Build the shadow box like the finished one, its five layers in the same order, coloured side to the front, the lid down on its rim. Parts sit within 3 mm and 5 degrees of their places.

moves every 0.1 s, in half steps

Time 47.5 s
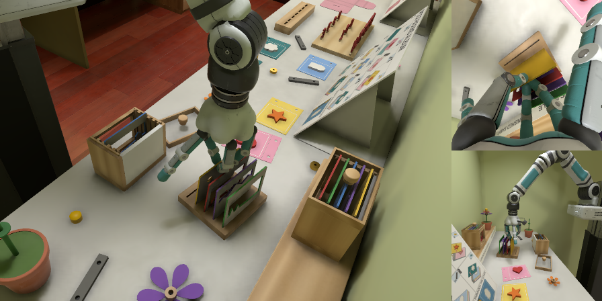C545 R512622362500600500575500434004t500491647i613463629m507508648r493508647l388464629e446485388

Rt500500499r505495502
Rt500503498m497497497r503498498
Rt500506496i498501502m495494493r505495495l503501503
Rt500511494i495502505m493493491r506494492l506502505
Ri493503506
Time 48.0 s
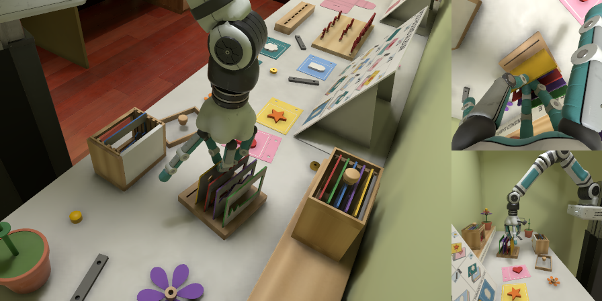C545 R512622362500600500575500434002t500493646i610464632m506508648r494508648l391465632e446485388

Rt500508495i493502506m493492493r506493494l506502505
R498498499t500507496i494502505r506492494l506502505
Ri494502505l506502504
Rl506502504
R498492499l507502504
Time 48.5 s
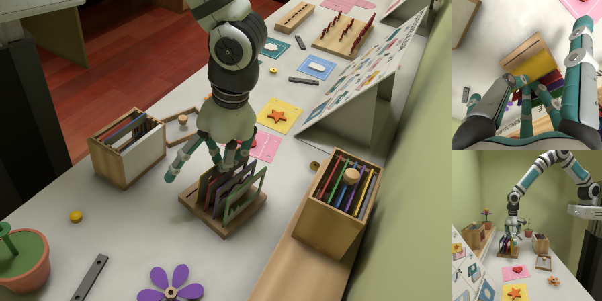C545 R512622362500600500575500434002t500493646i601467639m506508648r494508647l399468639e446485388

R498482499i498501501l507502504
R489468503498500499500
R477456508496498499500l506502503
R459450514496494499500i497501502l505501503
R441450522496494501500i495502503
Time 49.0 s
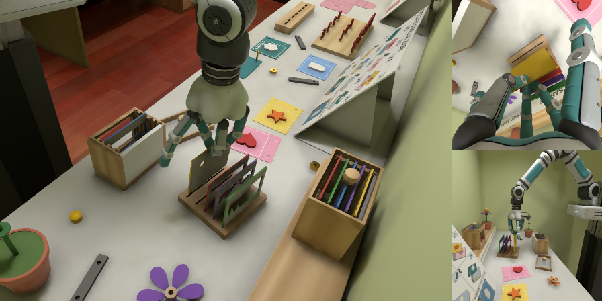C545 R506612364500600497577498436002t500493646i599468641m506508648r494508647l408470643e440477390

R426450528496494501500l504501502
R421452531496492501500
R420456530496492501500i497501501
R420458529496492501500
R424460528496492501500i497501501
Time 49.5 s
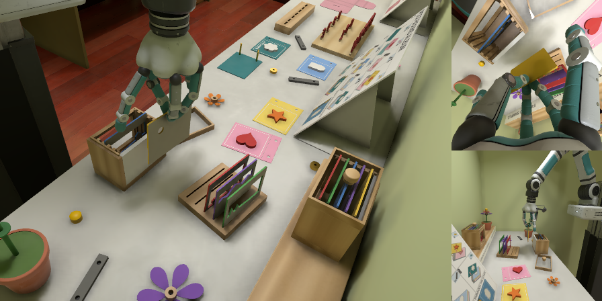C545 R485600372501600493581495442002t500493646i593470643m506508648r494508647l411471645e423462398

R431464525496492501500i496501502
R441472522496494499500
R452478518498496499500
R463482513498498501500
R473488509498498501500
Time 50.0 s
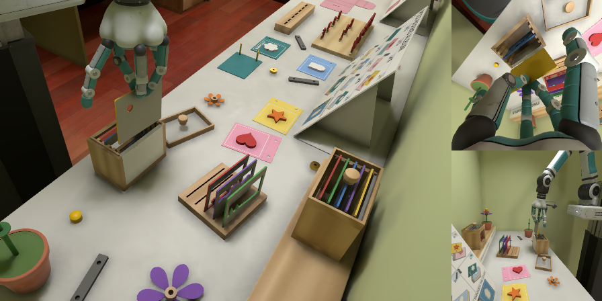C545 R472593377501599489584493446002t500493646i589471645m506508648r494508647l411471645e408454404

R482494506
hold
R496500501
Rr507493494
hold
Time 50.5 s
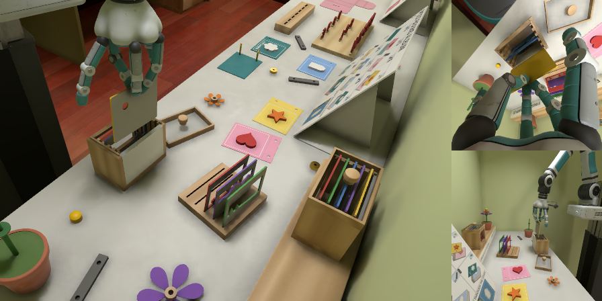C545 R470593378501599489584493446002t500494646i589471645m506508648r494508647l411471645e407454405

hold
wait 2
R496500499
R496504499
R496508499
R496510499502500501500
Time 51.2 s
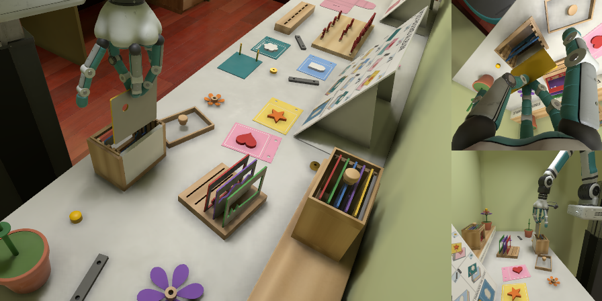C545 R470595378501599489584493446002t500494646i589471645m506508648r494508647l411471645e408454405

R496510499
R496510499
R498510501
R499508502
R501506504
